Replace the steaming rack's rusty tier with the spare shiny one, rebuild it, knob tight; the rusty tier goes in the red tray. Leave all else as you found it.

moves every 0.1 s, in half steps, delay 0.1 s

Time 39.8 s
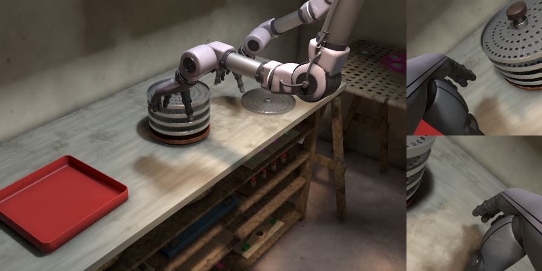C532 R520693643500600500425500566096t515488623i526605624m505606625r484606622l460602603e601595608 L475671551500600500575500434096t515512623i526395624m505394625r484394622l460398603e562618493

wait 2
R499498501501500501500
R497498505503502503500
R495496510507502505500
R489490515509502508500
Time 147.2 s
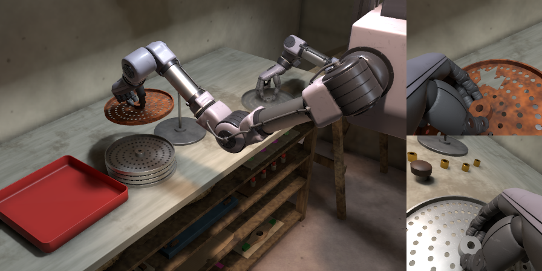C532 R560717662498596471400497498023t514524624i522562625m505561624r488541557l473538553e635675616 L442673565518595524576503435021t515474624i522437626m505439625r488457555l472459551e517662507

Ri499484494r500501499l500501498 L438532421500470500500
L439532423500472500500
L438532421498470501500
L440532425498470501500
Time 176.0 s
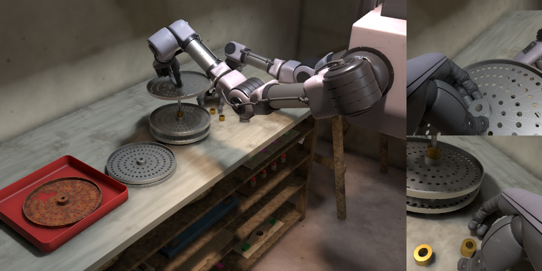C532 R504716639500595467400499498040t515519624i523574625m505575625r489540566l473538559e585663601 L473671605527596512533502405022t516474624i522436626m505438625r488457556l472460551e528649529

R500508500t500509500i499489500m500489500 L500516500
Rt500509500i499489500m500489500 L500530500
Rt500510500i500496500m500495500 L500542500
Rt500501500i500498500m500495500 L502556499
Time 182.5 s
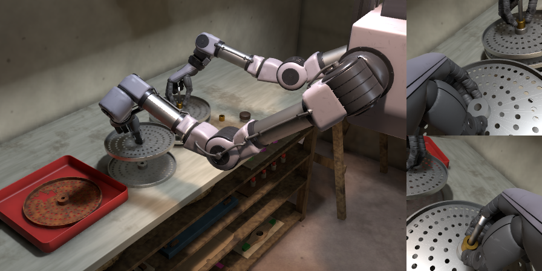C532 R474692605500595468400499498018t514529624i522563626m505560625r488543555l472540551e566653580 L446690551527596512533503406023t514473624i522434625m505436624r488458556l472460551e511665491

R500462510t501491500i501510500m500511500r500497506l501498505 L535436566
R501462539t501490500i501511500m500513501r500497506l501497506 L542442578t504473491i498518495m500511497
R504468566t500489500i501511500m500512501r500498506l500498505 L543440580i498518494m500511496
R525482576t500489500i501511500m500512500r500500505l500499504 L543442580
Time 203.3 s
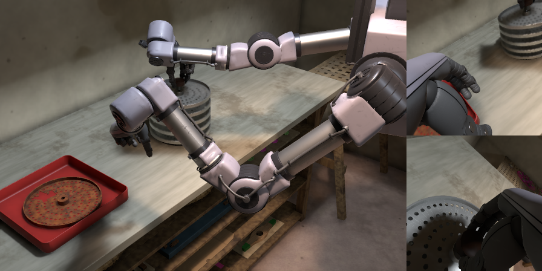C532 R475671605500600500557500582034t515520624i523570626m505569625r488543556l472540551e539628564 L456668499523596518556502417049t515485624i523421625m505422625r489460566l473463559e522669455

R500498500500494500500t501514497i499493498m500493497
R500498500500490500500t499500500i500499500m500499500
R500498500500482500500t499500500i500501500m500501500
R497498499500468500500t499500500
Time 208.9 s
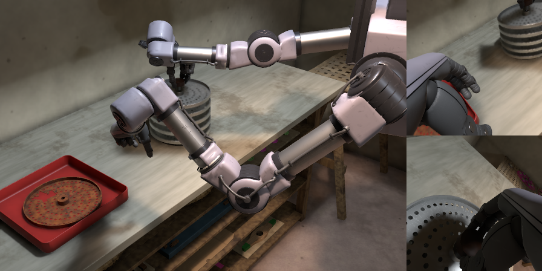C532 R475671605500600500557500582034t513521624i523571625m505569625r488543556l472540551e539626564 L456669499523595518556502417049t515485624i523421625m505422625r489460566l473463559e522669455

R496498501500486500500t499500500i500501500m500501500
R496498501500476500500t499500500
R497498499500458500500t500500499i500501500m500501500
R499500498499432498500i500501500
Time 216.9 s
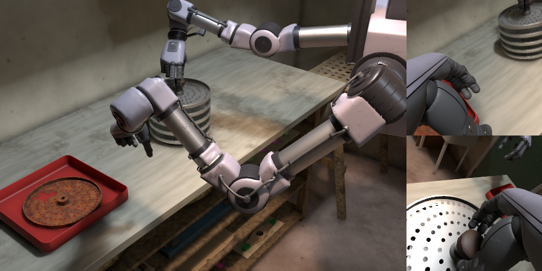C532 R475671604500600500482500402049t515515624i523579626m505579626r489540566l473537560e545630591 L456669499523596518556502417049t515485624i523421625m505422625r489460566l473463559e522669455

R500500500500504500500t500507500i499493500m500493500
R500500500500506500500t500510500i499490500m500490500
R500502500500510500500t500511500i499494500
R500500500500518500500t500498500i499494500m500494500
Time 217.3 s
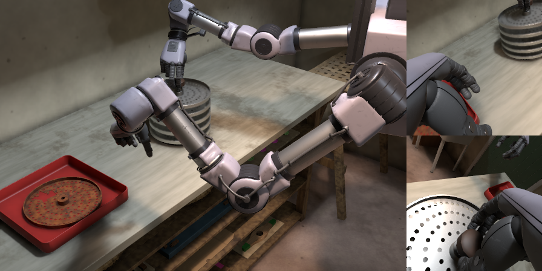C532 R475671604500600500478500402037t515520624i523572626m505572626r489540566l473537560e546631591 L456668499523596518556502417049t515485624i523421625m505422625r489460566l473463559e522669455

R500500500500528500500t501505499i500495499m500497499
R500502500500552500500t502516496i499490497m500492496r500500498l500500498
R499502503500576500500t503529492i499487496m500489495r500500497
R500502500500592500500t503530491i499486496m500488495l500500497
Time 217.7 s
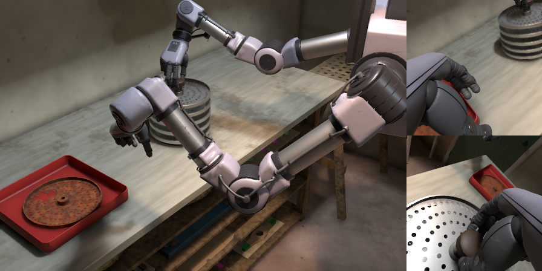C532 R474672604500600501449501414035t515520624i523570625m505570625r489540565l473537559e549644590 L456668499523596518556502417049t515485624i523421625m505422625r489460566l473463559e522669455

R500500500500606500500i499484496m500487496r500500497
R498500501498612501500r500500497l500500498
R498500501500614500500m500486495l500500498
R498500501500616500500r500500497l500500498
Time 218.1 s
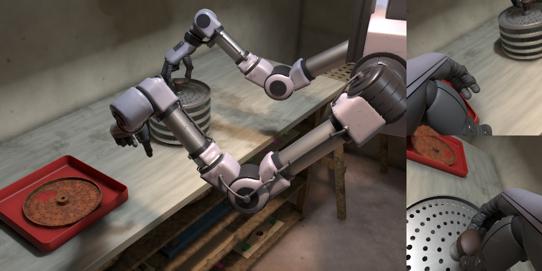C532 R474672605500600499403500477034t514521624i523570625m505570625r489540561l473537556e557662581 L456669499523596518556502417049t515485624i523421625m505422625r489460566l473463559e522669455

R500500500500618500500
R500500500502616499500r500501497l500501498
R500500500501616497500
R500500500501614497500
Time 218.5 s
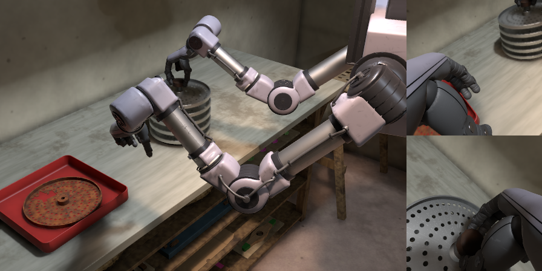C532 R474672605499600499421500561034t514521624i523571626m505570625r488541558l473538554e557665562 L456668499523596518556502417049t515485624i523421625m505422625r489460566l473463559e522669455

R500500500501616497500t504528492r500501499l500501498
R500500500501616497500
R500500500501616497500
R500500500500602500500r500501499l500501499
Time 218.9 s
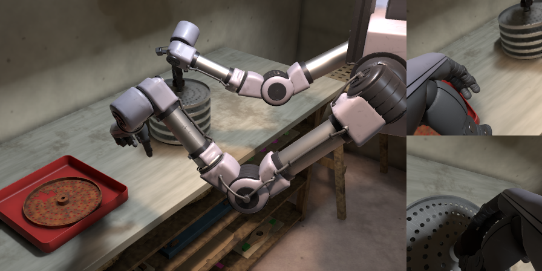C532 R474672605500600499496501600034t515521624i523570626m505570625r488542557l472539552e550655557 L456668499523596518556502417049t515485624i523421625m505422625r489460566l473463559e522669455

R500500500500578500500
R498500501500564500500
R500500500500548500500
R502500499498524501500
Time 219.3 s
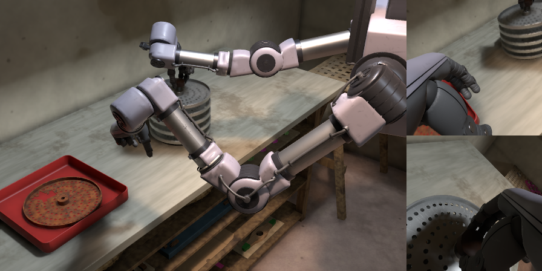C532 R474672605500600500551500586034t514521624i523570626m505570625r488543556l472540551e541634563 L456669499523596518556502417049t515485624i523421625m505422625r489460566l473463559e522669455

hold
R500500500
hold
hold
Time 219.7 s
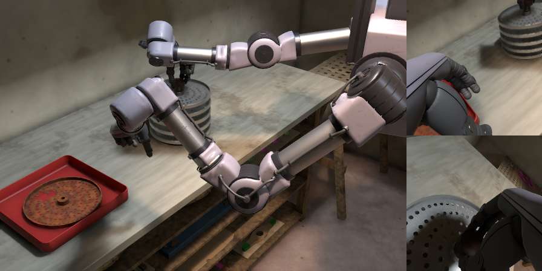C532 R475672605500600500557500582034t515521624i523570626m505570625r488543556l472540551e539628564 L456668499523596518556502417049t515485624i523421625m505422625r489460566l473463559e522669455

R500500500500496500500t502516497i499491498m500493498
R500498500500490500500t500502500i500499500m500499500
R498498501500480500500t500499500i500501500m500501500
R497500499500468500500
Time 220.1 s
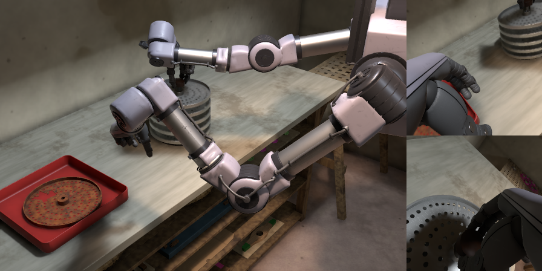C532 R475672605500600500552500585036t515519624i523571626m505570625r488543556l472540551e540630564 L456669499523596518556502417049t515485624i523421625m505422625r489460566l473463559e522669455

R497500499500444500500t500500499i500501500m500501500
R499500498500422500500i500501500m500501500
R502502499502406499500t500496500i500504500m500504500
R500502500502394499500t500494500i501508499m500507499r500498504l500499504
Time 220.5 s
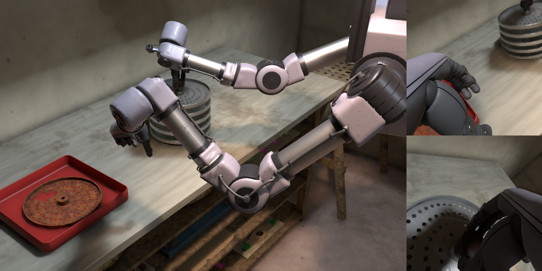C532 R474671605500600499508501600039t515519624i523573626m505573626r488543556l472540551e545647560 L456668499523595518556502417049t515485624i523421625m505422625r489460566l473463559e522669455

R500502500500384500500t500496500i501506499r500497506l501498505
R500500500501386502500i500503500m500503500r500498508l501498506
R500498500501386502500l500499504
R500498500500386500500r500500504l500500503
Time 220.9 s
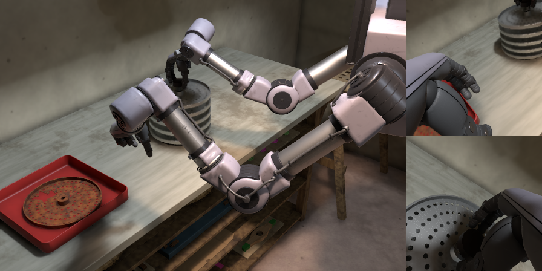C532 R474672604500600500429501570050t515514624i523580625m505579625r489540563l473538557e554662558 L456668499523595518556502417049t515485624i523421625m505422625r489460566l473463559e522669455

R500498500500384500500l500500502
R500498500500384500500t500501501
R500498500500382500500r500500501
R500498500497384499500
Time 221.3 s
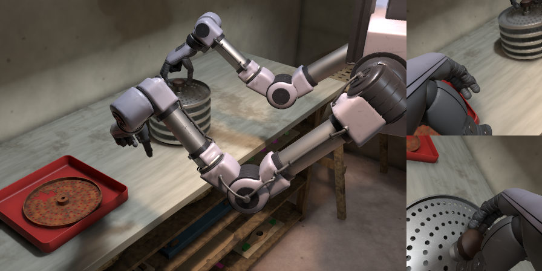C532 R474672604500600501400501490050t515514624i523579626m505579625r489540565l473538559e557665572 L456669499523596518556502417049t515485624i523421625m505422625r489460566l473463559e522669455

R501498502497384499500
R501498502497384499500
R503498501497396499500
R503496501497424499500
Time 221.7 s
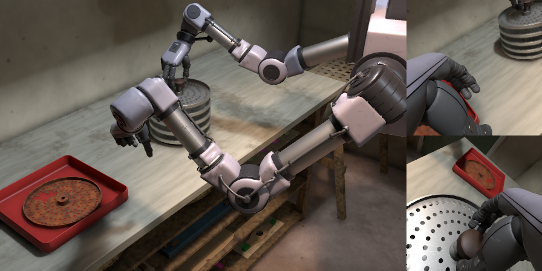C532 R474672604500600501444501417049t515515625i523579626m505579625r489540566l473538559e552651588 L456669499523596518556502417049t515485624i523421625m505422625r489460566l473463559e522669455

R503498501498438501500
R502498499500454500500
R500498500500478500500
hold
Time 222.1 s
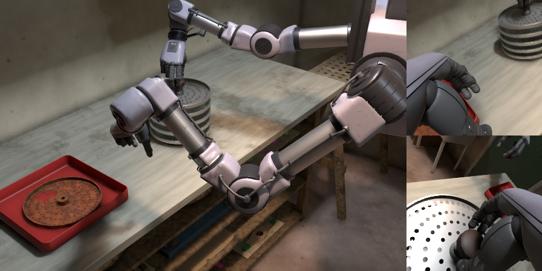C532 R474672604500600500482500402049t515515625i523579626m505579625r489540566l473538559e545631591 L456668499523596518556502417049t515485624i523421625m505422625r489460566l473463559e522669455

hold
hold
R500500500500502500500t500503500i500497500m500497500
R500500500500504500500t500507500i499493500m500493500
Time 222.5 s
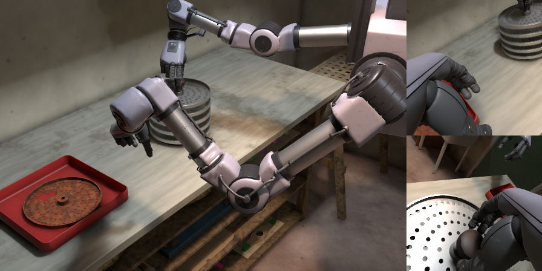C532 R474672604500600500482500402049t515515625i523579626m505579625r489540566l473538559e545629591 L456668499523596518556502417049t515485624i523421625m505422625r489460566l473463559e522669455

R500500500500506500500t500510500i499490500m500490500
R500500500500510500500t500511500i499489500m500489500
R500500500500518500500t500506498i500499499m500499499r500500499
R500502500500528500500t501516496i500495498m500496497r500500497l500500498
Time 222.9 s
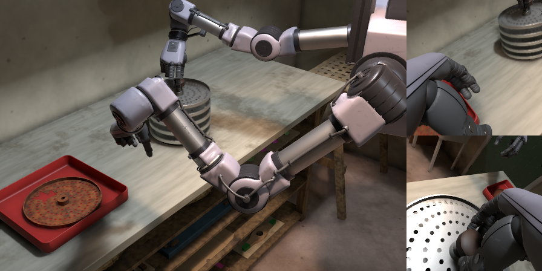C532 R475672604500600500475500403036t515520625i523571626m505571626r489540566l473538559e546633591 L456668499523596518556502417049t515485624i523421625m505422625r489460566l473463559e522669455

R500502500500552500500t503527492i499490497m500492496
R497500499500576500500t504527492i499488497m500490496r500500497l500500497
R499500498500592500500t504529491i499485496m500487496r500500497
R497500497500606500500l500500498
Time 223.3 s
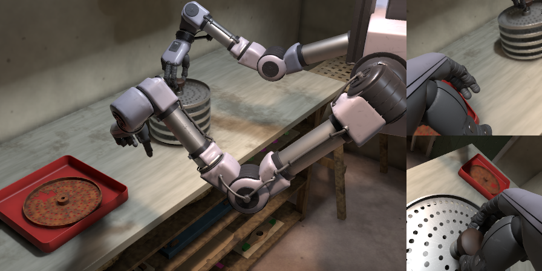C532 R475672605500600501435501424034t514522624i523572625m505571624r489540563l473538556e552649590 L456669499523595518556502417049t515485624i523421625m505422625r489460566l473463559e522669455

R497500497500612500500r500500497l500500498
R497500499500616500500r500501497l500500498
R497500499500618500500
R497500499501614502500r500501497l500501498
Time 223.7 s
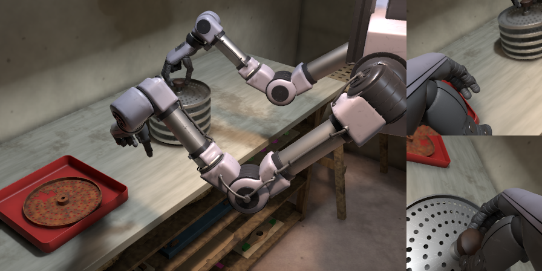C532 R475672605501600499400501499034t514522624i523571625m505571625r488541559l473538554e557664576 L456669499523596518556502417049t515485624i523421625m505422625r489460566l473463559e522669455

R498500501502616499500
R498500501501618497500
R498500501501616497500r500501499l500501498
R498500501502616499500
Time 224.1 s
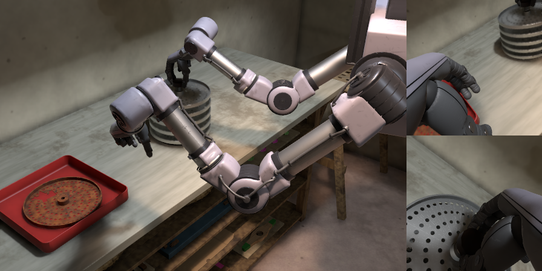C532 R474672605500600498436501577034t515522624i523571625m505571625r488541557l473539552e555664559 L456668499523596518556502417049t515485624i523421625m505422625r489460566l473463559e522669455

R498500501503614497500
R498500501501616497500
R498500501501604497500
R500498500501580497500
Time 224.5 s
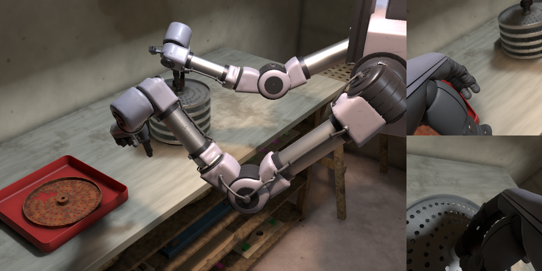C532 R474672605499600499516501599034t514522624i523571625m505571625r488542556l472539551e547650559 L456669499523596518556502417049t515485624i523421625m505422625r489460566l473463559e522669455

R500498500499562498500
R501498502500546500500
R501498502500524500500
hold
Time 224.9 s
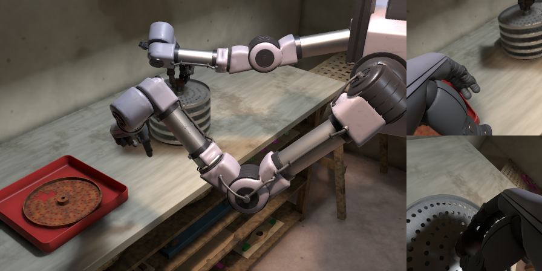C532 R474672605499600500555500583034t514522624i523571625m505571625r488542556l472539551e540630564 L456668499523596518556502417049t515485624i523421625m505422625r489460566l473463559e522669455

hold
R501498502499496498500t505523494i499488498m500490497r500501500l500501500
R501496502500492500500t502509498i500496499m500496499
R500496500500482500500t499500500i500501500m500501500r500499500l500499500
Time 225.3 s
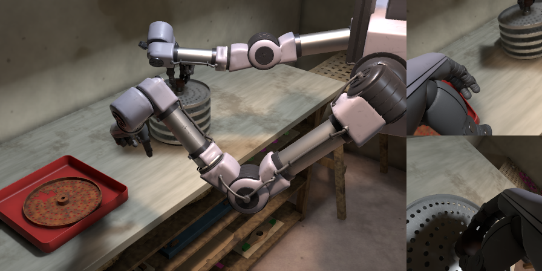C532 R474672605500600500554500584034t515522624i523571625m505571625r488543556l472540551e539628564 L456668499523596518556502417049t515485624i523421625m505422625r489460566l473463559e522669455

R498498501500468500500t499500500r500499500l500499500
R498498501500444500500t499500500i500501500m500501500
R500500500500422500500t499500500m500501500
R502502499502408499500t499498500i500503500m500502500
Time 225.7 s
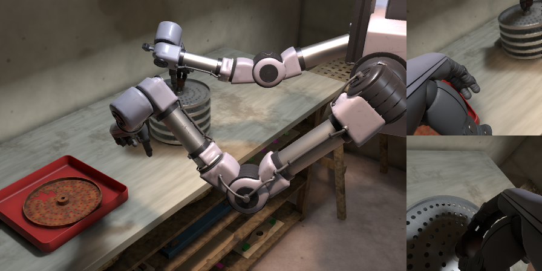C532 R474671605500600499524501597038t514519625i523573625m505573625r488542556l472539551e543642561 L456668499523596518556502417049t515485624i523421625m505422625r489460566l473463559e522669455

R502504499502394499500t500493499i501506500m500507500r500499502l500500502
R500502500500388500500m500506500r500499505l500499504
R500500500500386500500t501497500m500503500r500500506l501498505
R500498500501384502500i500501500r500499506l500499505
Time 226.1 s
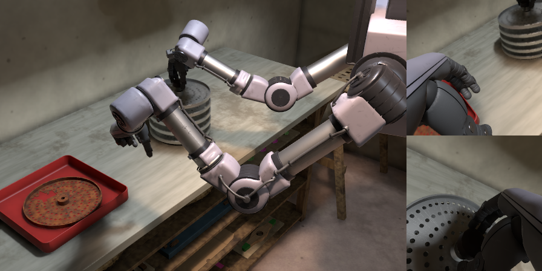C532 R474672605501600499446501584050t514513624i523578625m505579625r488541559l473538554e553660557 L456668499523595518556502417049t515485624i523421625m505422625r489460566l473463559e522669455

R500498500501384502500r500499505l500500505
R500498500500382500500
R500498500500382500500r500500502l500500502
R500498500500386500500t500501500
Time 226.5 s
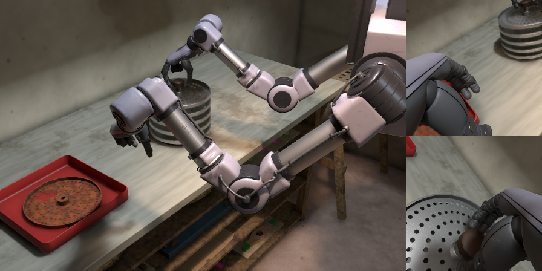C532 R474672604501600501401501512050t515514624i523579625m505579625r489540565l473538559e557666568 L456669499523595518556502417049t515485624i523421625m505422625r489460566l473463559e522669455

R500498500497386499500r500500501
R500498500497384499500
R501498502497382499500
R503498501497398499500
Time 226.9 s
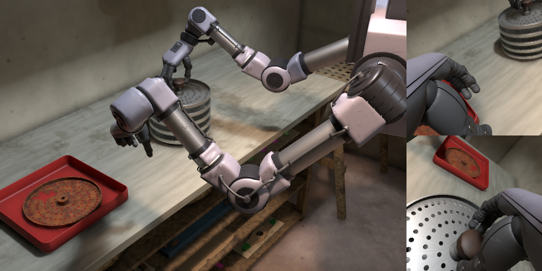C532 R474672604500600501428501431049t515515624i523579625m505579625r489540566l473538559e555657585 L456669499523596519556503417049t515485624i523421625m505422625r489460566l473463559e522669455

R502496499498422501500
R503498501500440500500
R502498499499454498500
R500498500500478500500
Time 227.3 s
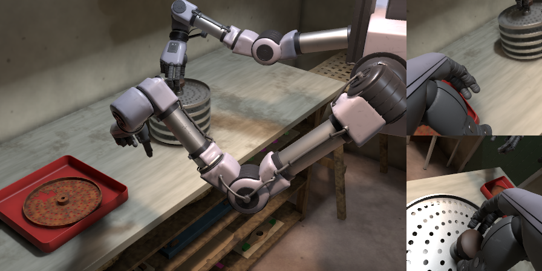C532 R475672604500600500476500403049t515515624i523579625m505579625r489540566l473538559e547636591 L456669499523596518556502417049t515485624i523421625m505422625r489460566l473463559e522669455

hold
R502502499500500500500
hold
hold
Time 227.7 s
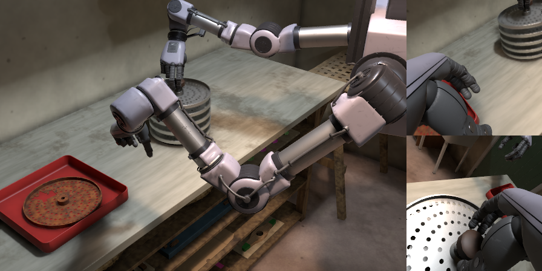C532 R475672604500600500482500402049t515515624i523579625m505579625r489540566l473538559e545630591 L456669499523596518556502417049t515485624i523421625m505422625r489460566l473463559e522669455

R500500500500502500500t500503500i500497500m500497500
R500500500500504500500t500507500i499494500m500494500
R500502500500506500500t500510500i499491500m500491500
R500500500500510500500t500511500i499489500m500490500
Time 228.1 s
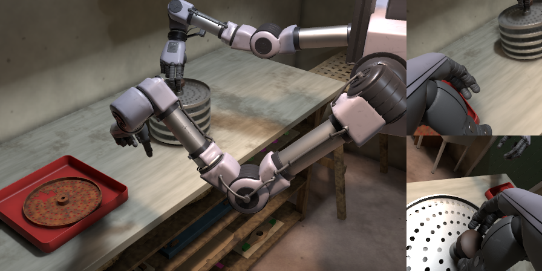C532 R475672604500600500480500402041t515518625i523575625m505574625r489540566l473538559e545631591 L456668499523596518556502417049t515485624i523421625m505422625r489460566l473463559e522669455

R500500500500518500500t501505499i500499500m500500499r500500499
R500500500500528500500t502515497i500496499m500497498r500500497l500500498
R500502500500552500500t503526492i499492497m500492496
R499500498500576500500t503527492i499489497m500490496r500500497l500500497
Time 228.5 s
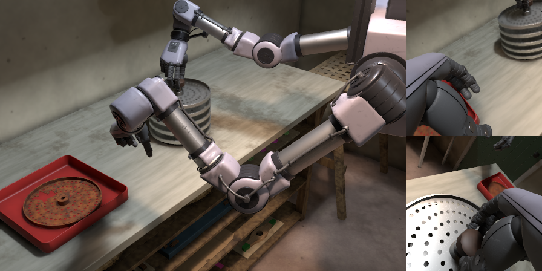C532 R474672605500600501463501407036t514521624i523572625m505572625r489540564l473538558e548639591 L456668499523596518556502417049t515485624i523421625m505422625r489460566l473463559e522669455

R499500496498592501500t503529491i499485496m500486496r500500497
R497500497498606501500t504528492l500500498
R497500497500616500500r500500497l500500498
R497500499500618500500i499486497r500500497l500500498
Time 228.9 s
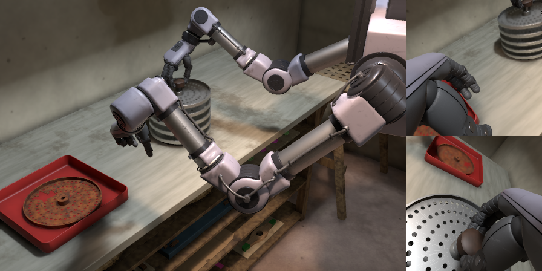C532 R475672605500600500410500456034t514522624i523571625m505571625r489540561l473538556e556658585 L456669499523595518556502417049t515485624i523421625m505422625r489460566l473463559e522669455

R497500499500618500500
R497500499500616500500r500501497l500501498
R498500501502618499500
R498500501502614499500
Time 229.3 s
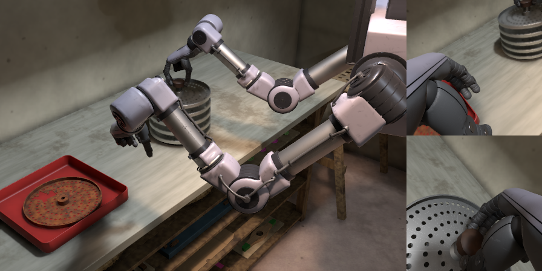C532 R474672605500600498410501543034t514522624i523571625m505571625r488541557l473538553e557666566 L456669499523596518556502417049t515485624i523421625m505422625r489460566l473463559e522669455

R498500501501614497500r500501499l500501498
R498500501501616497500
R497500499503616497500
R497500499501614497500
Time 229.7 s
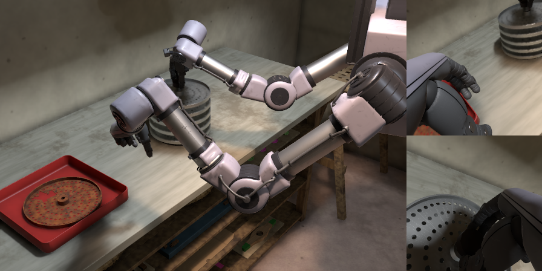C532 R474672605500600499475501597034t514522624i523571625m505571625r488542556l472539551e552659557 L456669499523596518556502417049t515485624i523421625m505422625r489460566l473463559e522669455

R498500501502602499500
R500500500502580499500
R500500500499562498500t506529491r500501500l500501500
R501500502497546499500
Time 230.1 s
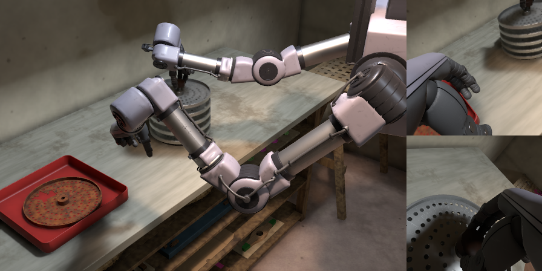C532 R474672605499600500543500590034t513522624i523571625m505571625r488542556l472539551e543640561 L456669499523596518556502417049t515485624i523421625m505422625r489460566l473463559e522669455

R501500502499524498500
hold
hold
hold
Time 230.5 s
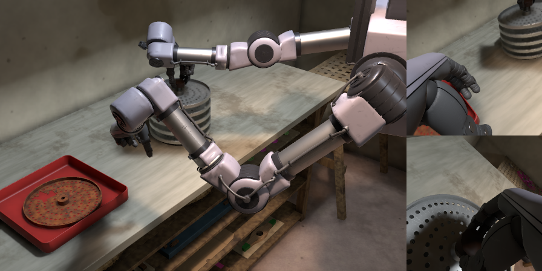C532 R474672605500600500557500582034t514522624i523571625m505571625r488543556l472540551e539627564 L456669499523596518556502417049t515485624i523421625m505422625r489460566l473463559e522669455

R500498500500494500500t503516496i499492498m500493498
R500498500500490500500t500502500i500499500m500499500
R500498500499480498500t500499500i500501500m500501500
R498498501499468498500
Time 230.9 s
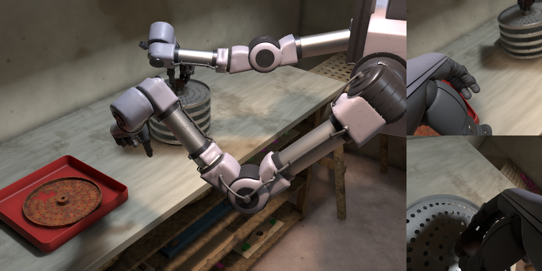C532 R475672605500600500552500585036t515520625i523572625m505571625r488543556l472540551e540630564 L456669499523596518556502417049t515485624i523421625m505422625r489460566l473463559e522669455

R498500501500444500500t499500500i500501500m500501500
R500500500500420500500i500501500m500501500
R502502499500406500500t499496500i500504500m500504500
R502504499500394500500t500493499i501506500m500507500r500498504l500498504
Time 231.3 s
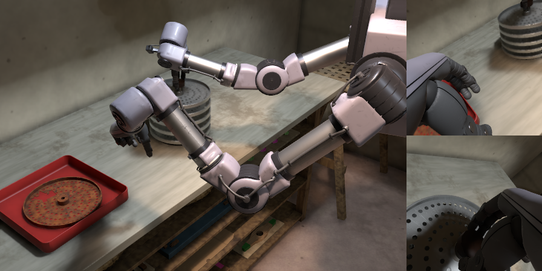C532 R474672605500600499507501600040t514519625i523573625m505573625r488543556l472540551e545647560 L456668499523596518556502417049t515485624i523421625m505422625r489460566l473463559e522669455

R500502500502386499500t501495500r500497506l500499504
R500500500503386501500t501498500m500502500r500497507l500499504
R500498500501384502500r500499506l500499504
R500498500500386500500t501501500l500499504
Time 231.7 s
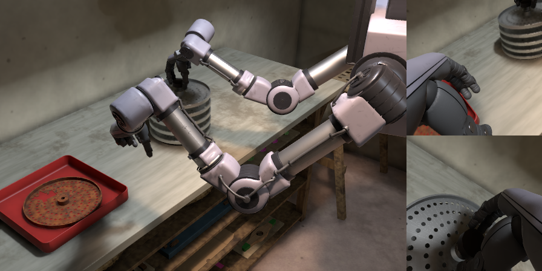C532 R474673604500600500429501571050t514514624i523579625m505579625r489540563l473539555e555662558 L456668499523595518556502417049t515485624i523421625m505422625r489460566l473463559e522669455

R500498500500384500500l500499503
R500498500500382500500r500500501
R500498500500384500500
R500498500497384499500
